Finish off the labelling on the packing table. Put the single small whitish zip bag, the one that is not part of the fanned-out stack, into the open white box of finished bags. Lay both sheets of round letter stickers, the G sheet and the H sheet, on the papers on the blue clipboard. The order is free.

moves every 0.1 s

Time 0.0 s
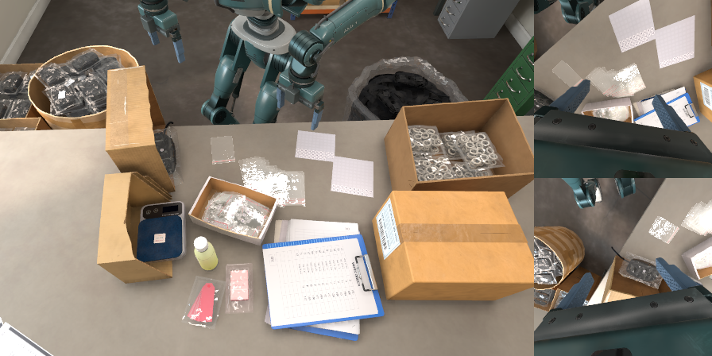C558 R428658460500600501575500433110e384611520 L523670408500600500575500433110e579600457

L500500500500500500491
L503506503499498500500
L508514507497494501475
L515524513495490503500
L520533518493486504476
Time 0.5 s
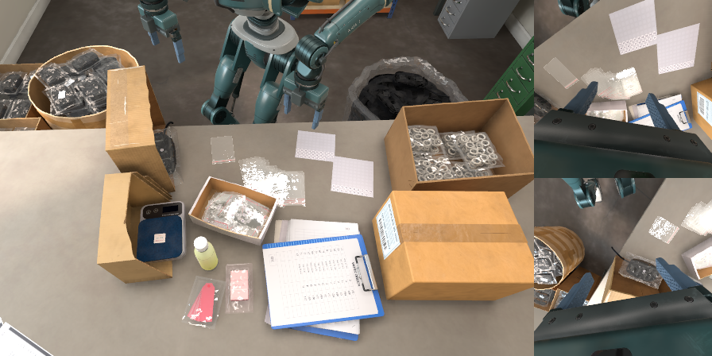C558 R428658460500600501575500433110e384611520 L528678412498600494581498442080e581597461

L522538520492484504500
L523538521492483503476
L523538520493483503500
L523538520493484504480
L522539522493485504500
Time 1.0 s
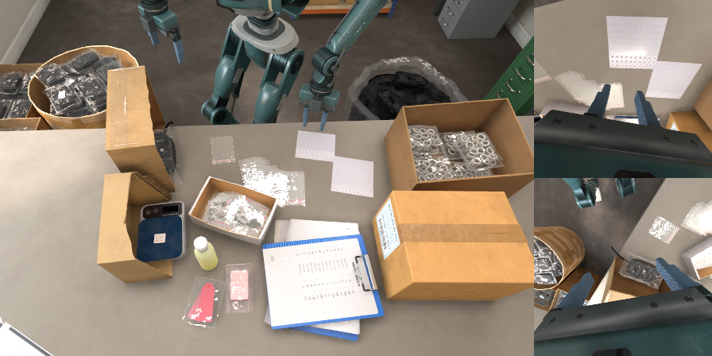C558 R428658460500600501575500433110e384611520 L540700423495598478595498470039e581591469

L521540523493486504489
L517542524494488503500
L513543525496491502500
L509541525498494501500
L505536522499497500500
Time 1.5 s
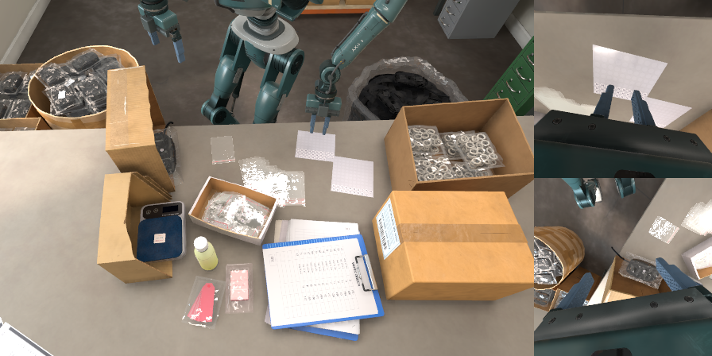C558 R428658460500600501575500433110e384611520 L547722437495595470599501486032e589606470

L503528518
L502521514
L501513509
hold
hold
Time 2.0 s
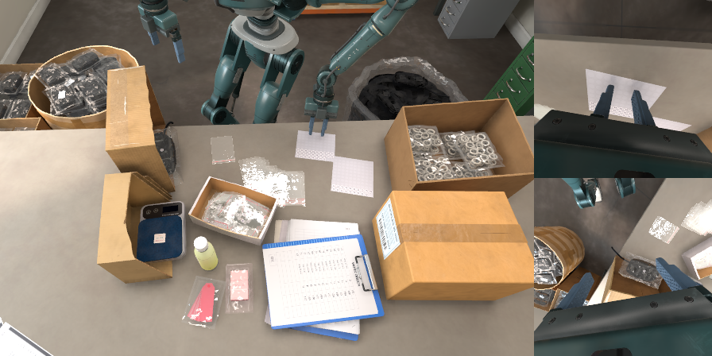C558 R428658460500600501575500433110e384611520 L548730442496595470599500486032e591615468

hold
L501502500
L500506500
L500508500
L500508500
L500506500
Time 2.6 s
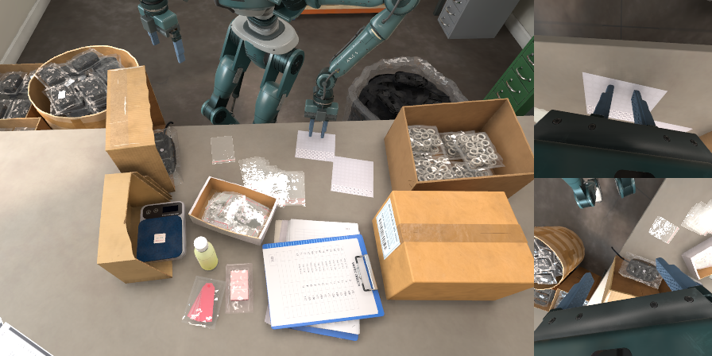C558 R428658460500600501575500433110e384611520 L548732442496595469599500487032e590617466

L500505500
L500504500
hold
L500503500
L500502500
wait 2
L500502500500500500492
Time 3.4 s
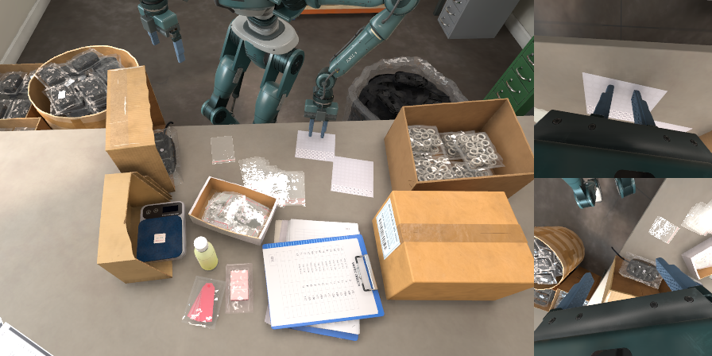C558 R428658460500600501575500433110e384612520 L548732442496595469599500487032e590617466

hold
hold
L500503500500500501492
hold
L500503500501500500493
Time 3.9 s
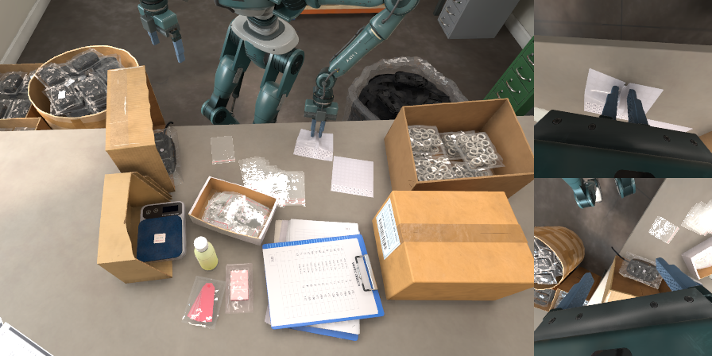C558 R428658460500600501575500433110e384611520 L548732442496595469599500487013e591617467

L500502500
L500502500500500500496
hold
L501503500500500500497
hold
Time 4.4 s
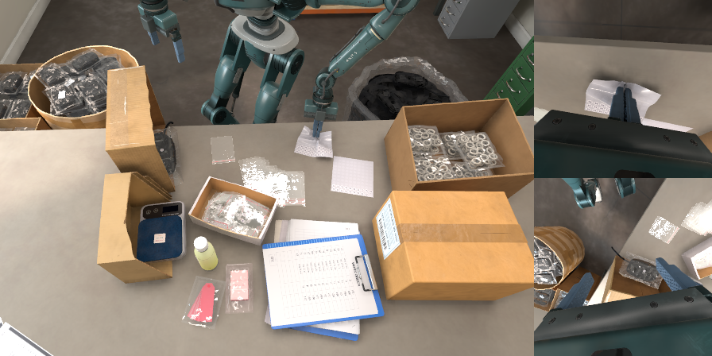C558 R428658460500600501575500433110e384611520 L548732442496595469599500486002e590617466

L501503500
hold
L501502500501500500497
hold
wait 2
L501501499
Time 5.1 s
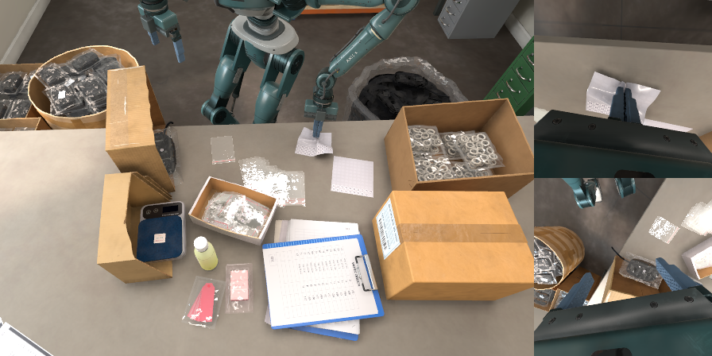C558 R428658460500600501575500433110e384611520 L548732442496595469599500486001e590617466

L500492494500499500500
L500481487499499500500
L500470480499499500500
L501463473498499500500
L500465465498498500500
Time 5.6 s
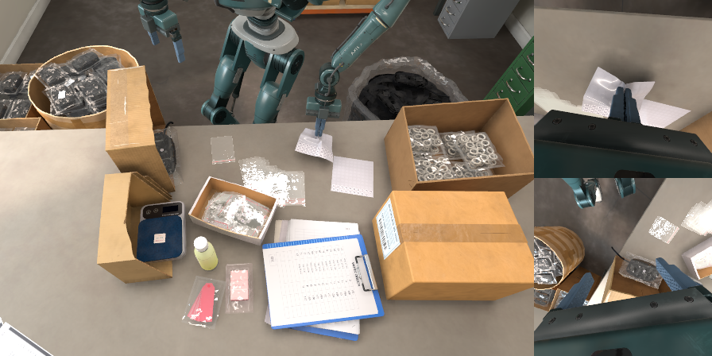C558 R428658460500600501575500433110e384611520 L548721433496595468599500489001e590607470

L500472459497497500500
L500482453497497500500
L500490450496497501500
L500496449496497501500
L501498449496497500500
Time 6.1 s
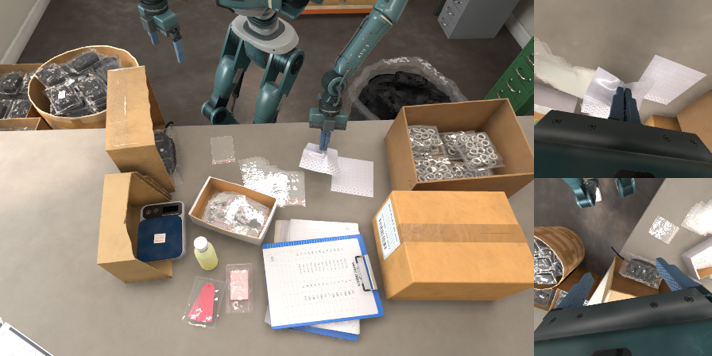C558 R428658460500600501575500433110e384611520 L548711408498593463600500494001e586604464

L501500449497496500500
L500500449497496500500
L500500449496497500500
L501500449496497500500
L501500449496497500500
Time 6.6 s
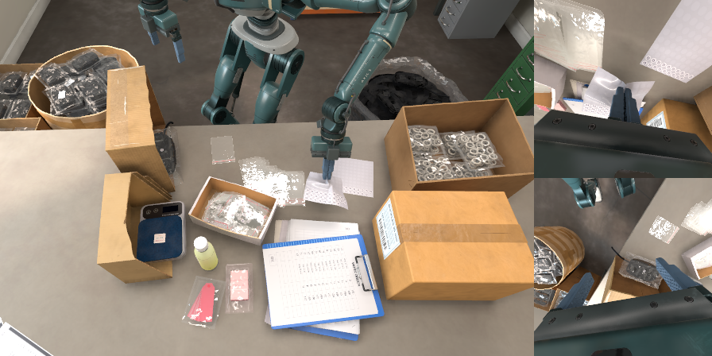C558 R428658460500600501575500433110e384611520 L549711381500590457600500500001e582616453

L501500449496496500500
L501499449496496499500
L501499449496497499500
L501500448496497499500
L501502448496496500500
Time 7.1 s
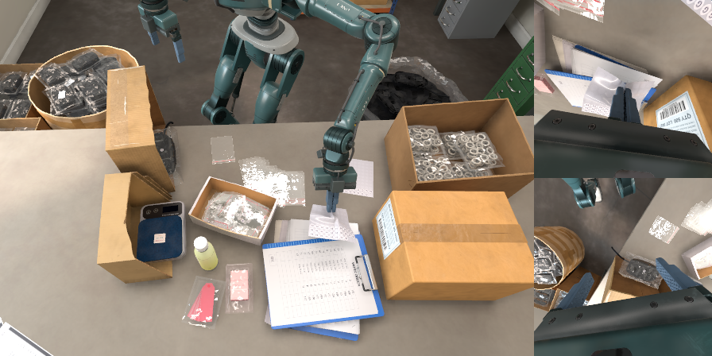C558 R428658460500600501575500433110e384611520 L549711353503588452600500506001e575633443

L501508449496496500500
L501514452496497499500e459535475
L501521462497498499500
L501524473497498499500
L501523484
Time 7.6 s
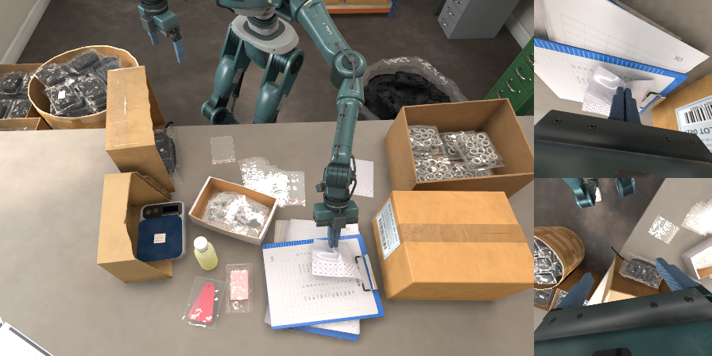C558 R428658460500600501575500433110e384611520 L549720331505586449599501511001e554650431

L500517490
L501509495
hold
hold
hold
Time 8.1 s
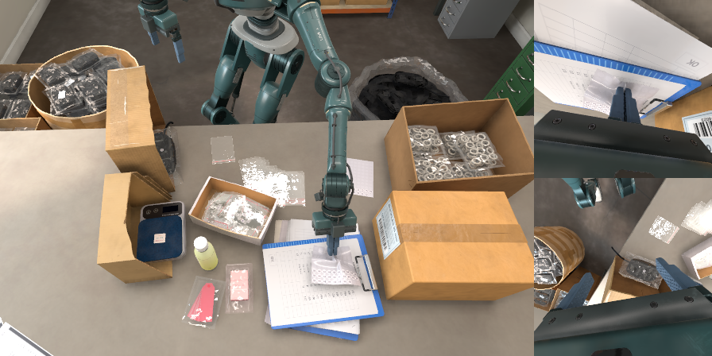C558 R428658460500600501575500433110e384611520 L549725329506585448599500512001e547654429

hold
L500500500
L500500500500500500530
hold
hold
hold
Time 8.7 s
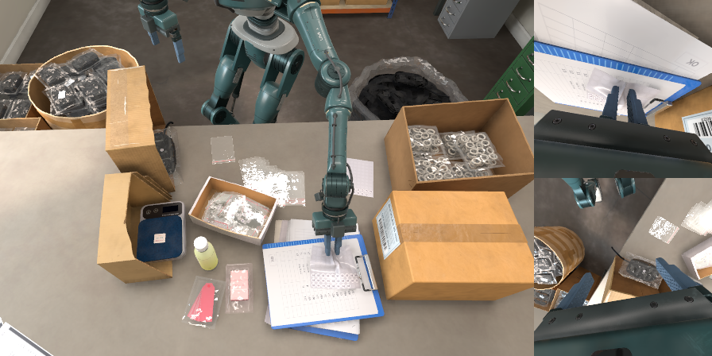C558 R428658460500600501575500433110e384611520 L550724329506585448599500511020e547654429

hold
hold
hold
hold
L501490505
L504479511501501500500
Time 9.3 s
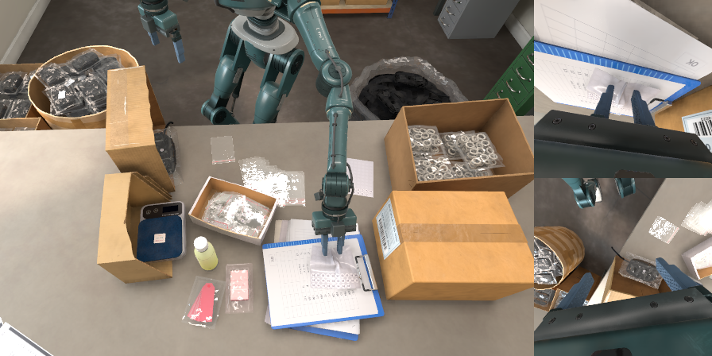C558 R428658460500600501575500433110e384611520 L549723329506585448599500512031e550653430

L509472522502502500500
L511473532503503500500
L513480540504504500500
L514489545504505501500
L515496547504505501500
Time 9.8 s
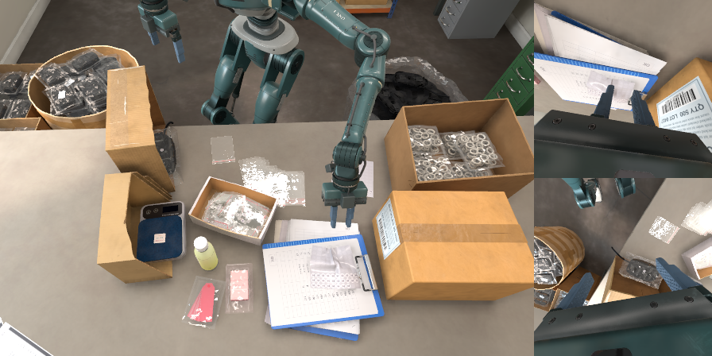C558 R428658460500600501575500433110e384611520 L556712347503587451600500506031e573636441

L516499547505505500500
L516501547505505500500
L517501547504505501500e515467522
L517500546504504501500
L516500546505504500500
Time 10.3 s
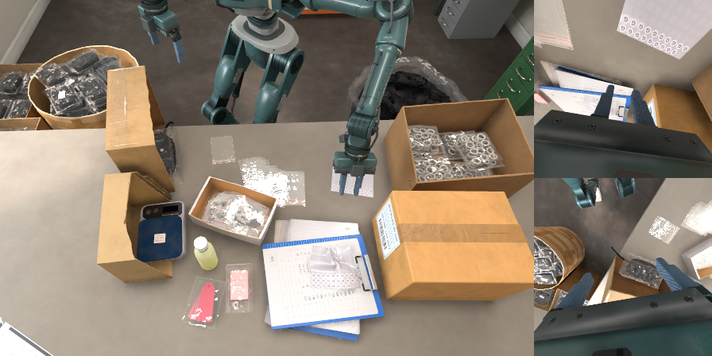C558 R428658460500600501575500433110e384611520 L565711372499591458600500497031e582616453

L516501547505505499500
L516501546504505500500
L517502546504505500500
L516505545504504500500
L514514542504504500500
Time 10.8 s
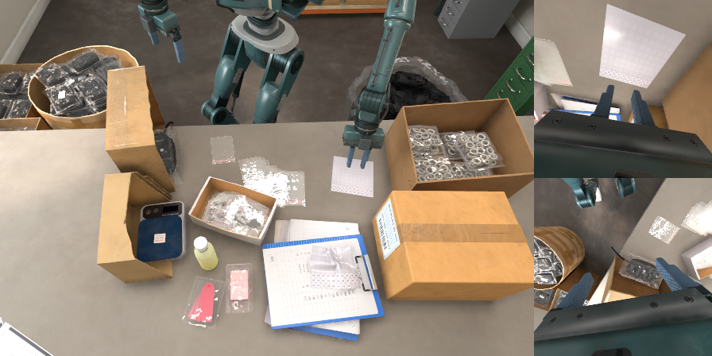C558 R428658460500600501575500433110e384611520 L573713398496594465599500489031e585603464

L513523537504504500500
L510529528503503500500
L506529519502502500500
L504524511
L503518507
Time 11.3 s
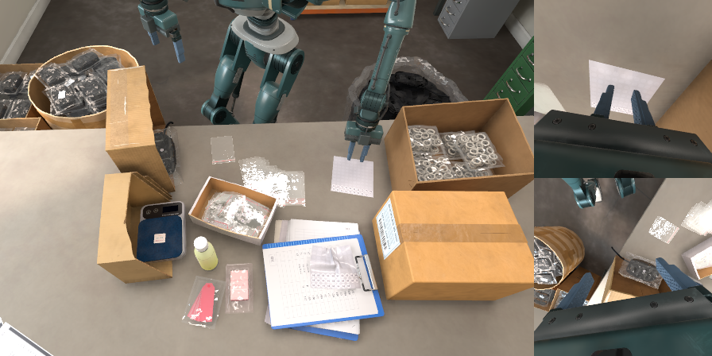C558 R428658460500600501575500433110e384611520 L578726411494595469599500483031e585607462

L501509504
L500503501
hold
hold
L501500500
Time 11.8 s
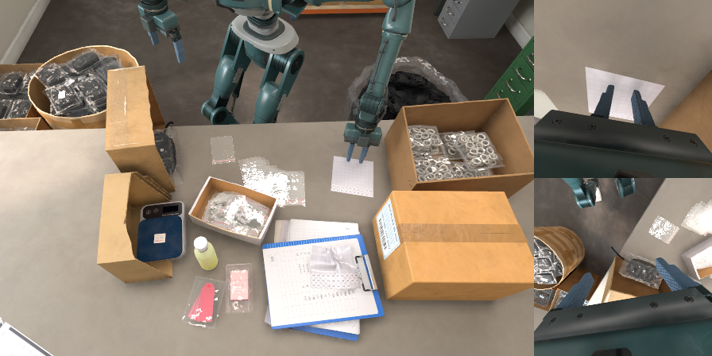C558 R428658460500600501575500433110e384611520 L578729412495595469599500484031e584608459

L502504502
L503509504500501500500
L502511503
L501509501
L500506500
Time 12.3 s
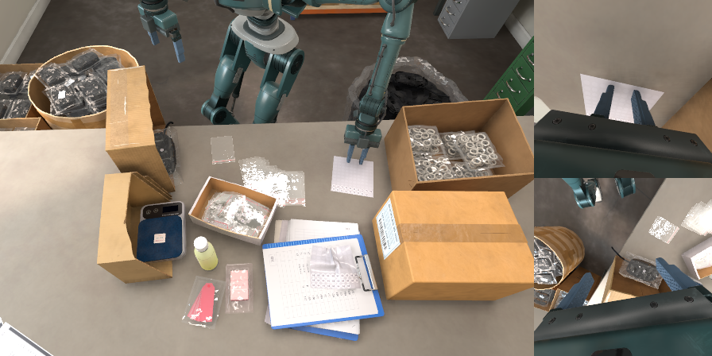C558 R428657460500600500575500433110e384611520 L579732413494595469598500483031e584610457

hold
hold
L500504501501500500492
hold
hold
L498503501500500500492
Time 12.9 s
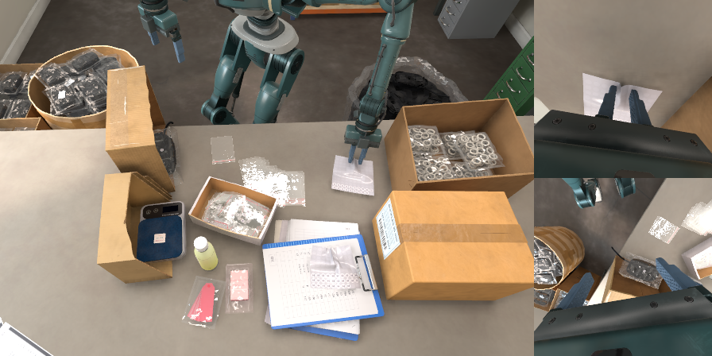C558 R428658460500600501575500433110e384611520 L579732413495595470598500483024e584610457

hold
L499503500500500500493
hold
L499504500500500500497
hold
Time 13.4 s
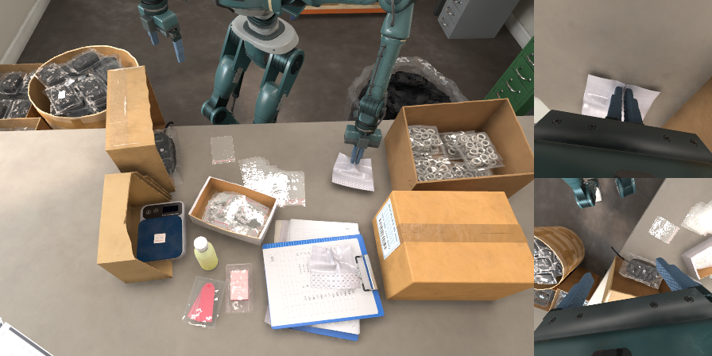C558 R428658460500600501575500433110e384611520 L579732413495595469598500482005e584610457

L499503501500499500497
hold
hold
hold
hold
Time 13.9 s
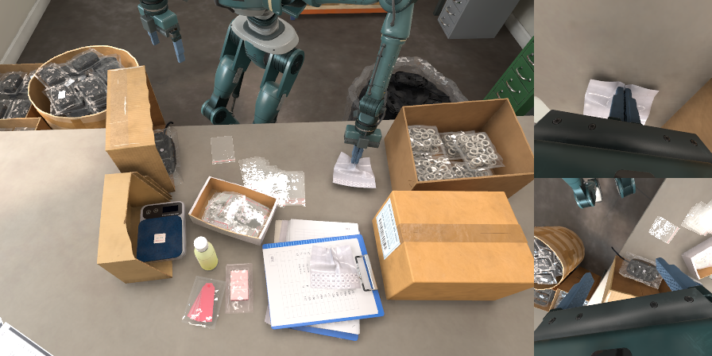C558 R428658460500600501575500433110e384611520 L579732413495595469599500483001e584610458

Le503504503
hold
hold
hold
L498492498
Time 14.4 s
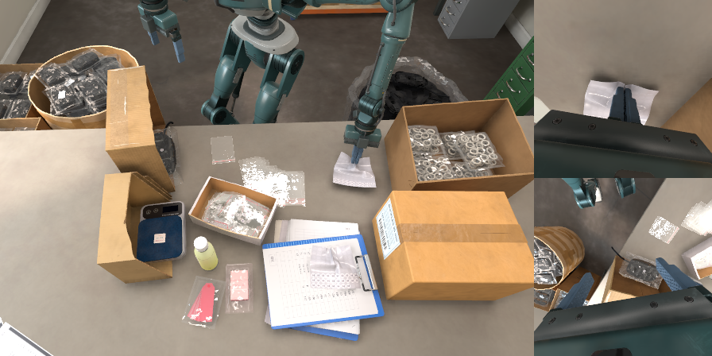C558 R428658460500600501575500433110e384611520 L579732413495595469599500483001e585610459

L495479493e495482502
L491465486499499500500e500478514
L485457480498498501500e502477519
L480463472498498501500
L475475464497497500500
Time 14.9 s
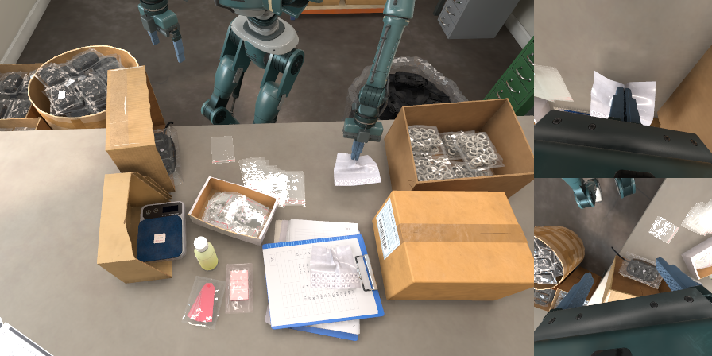C558 R428657460500600500575500433110e384611520 L573715404495594467599500486001e584601463

L472488458496496500500
L470496456496496501500
L470499455495496501500
L471500456495496500500
L471500455495496500500
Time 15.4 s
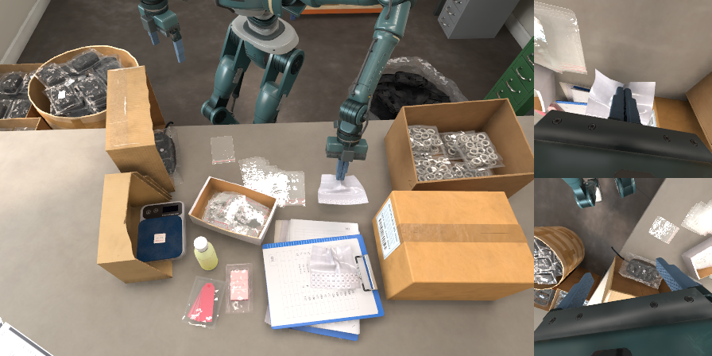C558 R428658460500600501575500433110e384611520 L557712381498592460600500493001e581610453

L470499455496496500500
L470499455496495500500
L470500456495495500500
L471500456495496500500
L471500455495496500500
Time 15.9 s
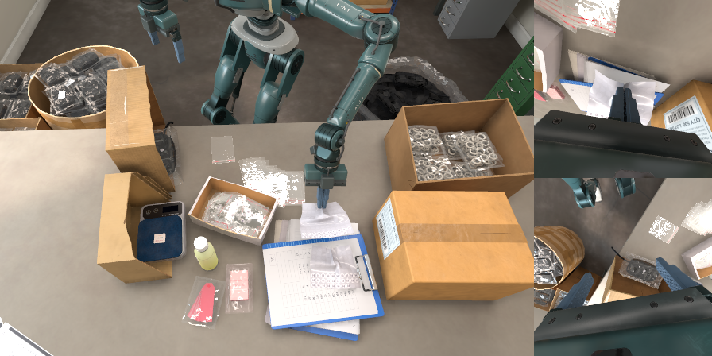C558 R428658460500600501575500433110e384611520 L541712357501589453600500502001e575633442

L470500455495496500500
L470501455495496500500e459538478
L471507455495496499500
L473513458495497499500
L478521467496497499500
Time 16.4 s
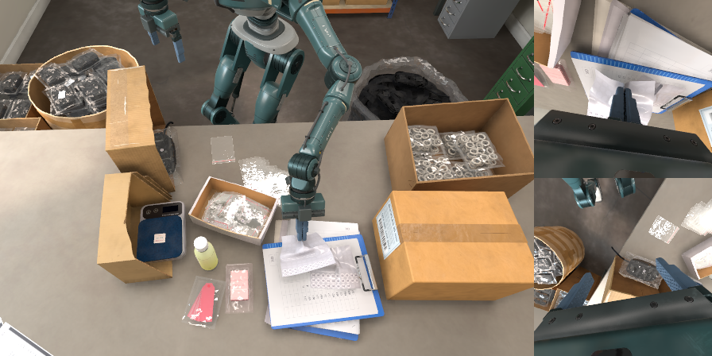C558 R428658460500600501575500433110e384611520 L526715333505585448600500509001e551654431

L484525476496498500500
L490523485
L495517491498500499500
L499509495
hold
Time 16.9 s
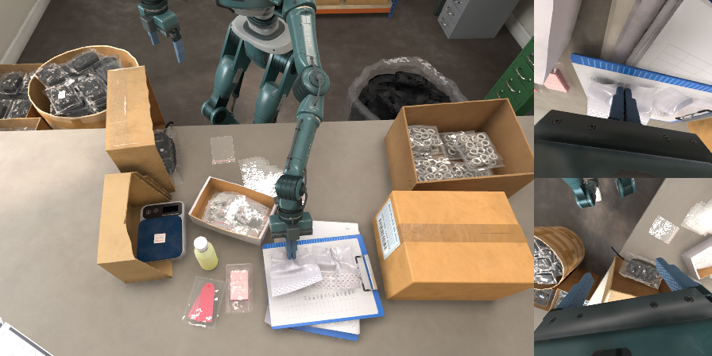C558 R428658460500600501575500433110e384611520 L520725326507583445599500511001e532659427

hold
L500500500
hold
hold
L500500500500500500530
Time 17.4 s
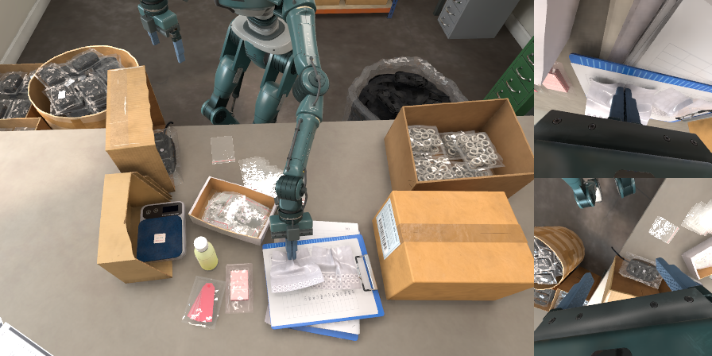C558 R428658460500600501575500433110e384611520 L520725326507583445599499511001e532659427

hold
hold
hold
hold
hold
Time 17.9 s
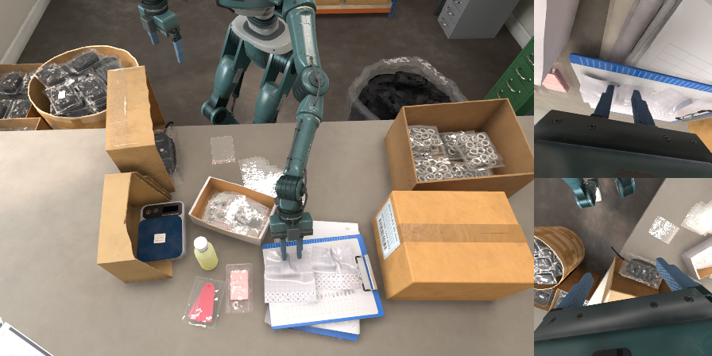C558 R428658460500600501575500433110e384611520 L521725326507583445599499511031e532659427

hold
hold
L498488503501501500506
L495476508502503500514
L491467517503507500500
L485466526504512500507
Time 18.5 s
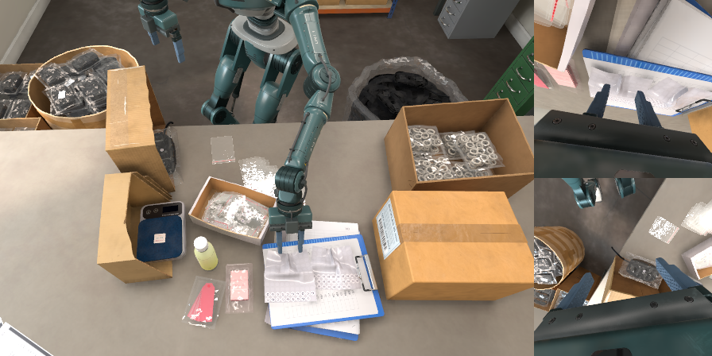C558 R428658460500600501575500433110e384611520 L518716329504584446600499506045e542656428

L481473533505515499500
L479484537507516499500
L478493538507516498500e521488506
L478498539507517498500
L478501539507517498500
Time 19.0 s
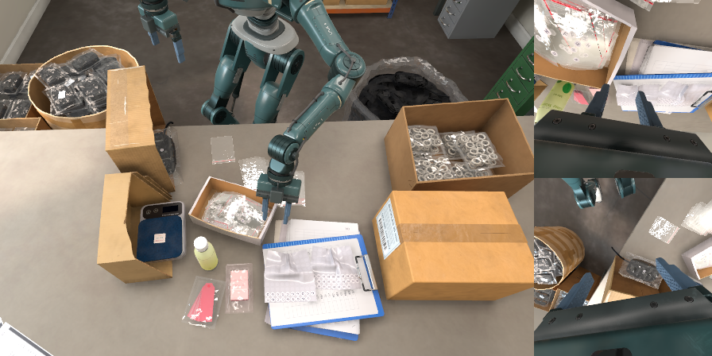C558 R428658460500600501575500433110e384612520 L507708348492590456597497477047e557650432

L478501538507517498500
L478501538507517498500
L478501539507517498500
L479501539507516498500
L479501539506516497500
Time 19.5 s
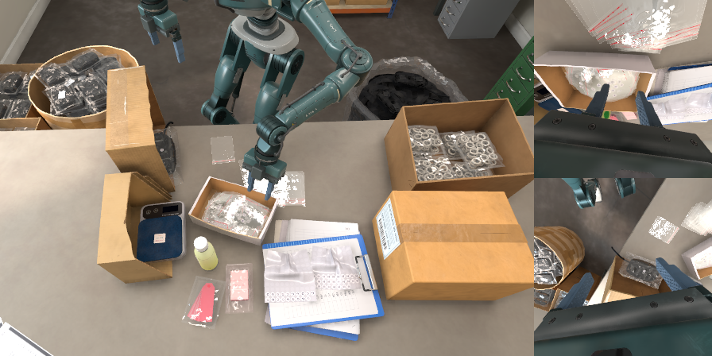C558 R428658460500600501575500433110e384612520 L495708369485595471585498448047e561648434

L478501538506517497500
L478501538505517496500
L479501538505516496500
L479501539505516495500
L479501538504516495500
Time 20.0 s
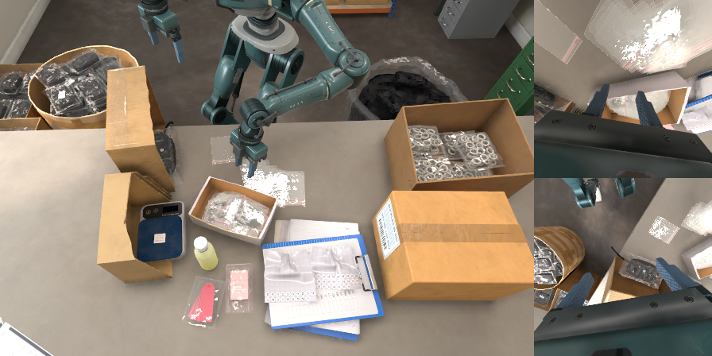C558 R428658460500600501575500433110e384612520 L484709390485598485565498424047e558650433

L478501538504517495500e488505495
L479501538504517495500
L479501538504516494500
L479505538504516494500
L479510537504516495500
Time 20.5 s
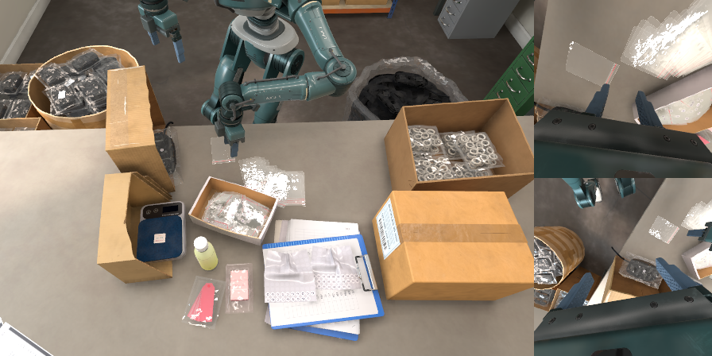C558 R428658460500600501575500433110e384611520 L472710411493600495539498408047e549654430

L481521535503515495500
L483531530502513496500
L488535523502510497500
L493533514501506498500
L496527508500503499500
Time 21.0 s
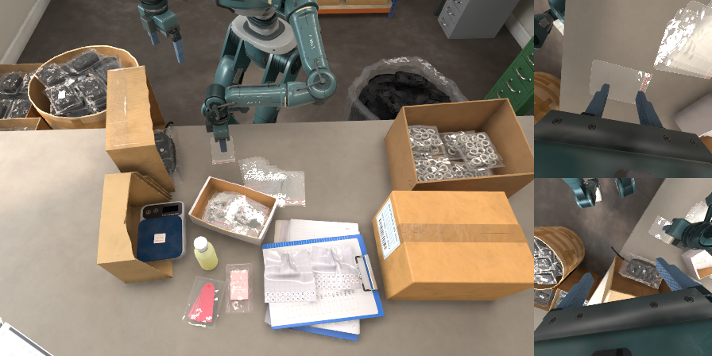C558 R428658460500600501575500433110e384611520 L464725425500600500518500402047e539664431

L497520505500502499500
L498510503
hold
L500500500
hold
L500501500
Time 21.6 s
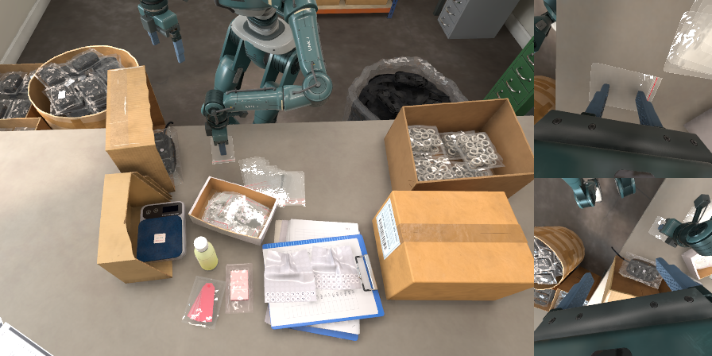C558 R428658460500600501575500433110e384611520 L463730426500600500516500401047e538666432

L500505501
L500509502500501500500
L500510501
L501510500
L501509500501500500500
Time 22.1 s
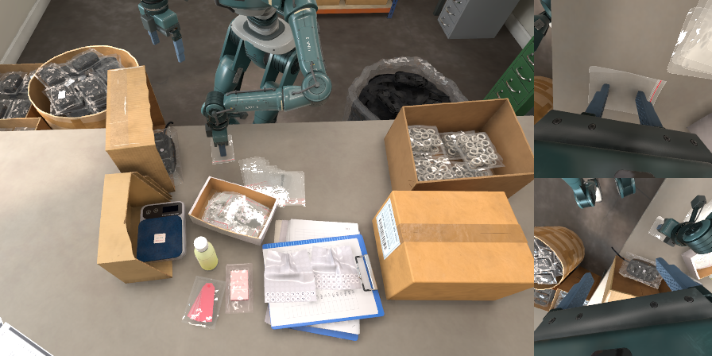C558 R428657460500600500575500433110e384611520 L463733426500600499515499401047e537667432

L501507500
L501506500
L502504501501500500492
hold
hold
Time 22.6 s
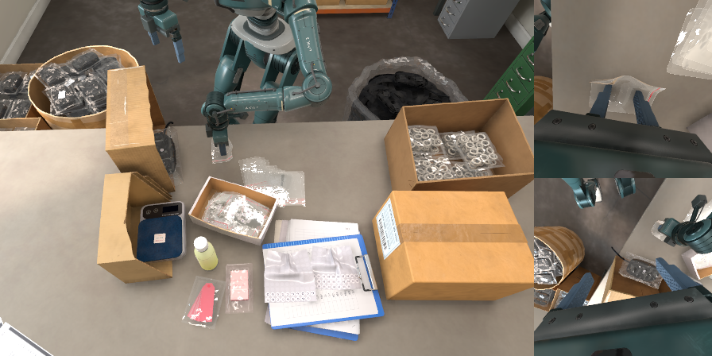C558 R428658460500600501575500433110e384612520 L463733426500600499515499401039e538667432

L501504501501500500492
hold
L501503501501500499492
hold
L501504501501500500492
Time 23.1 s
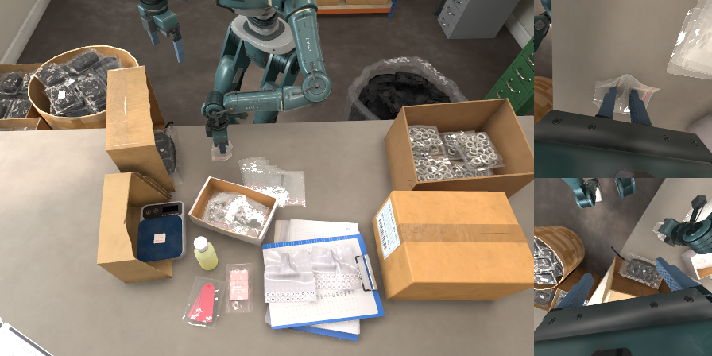C558 R428658460500600501575500433110e384611520 L463733426500600500515500401019e537667432

hold
L501504501501500500493
hold
L501503501501500499497
hold
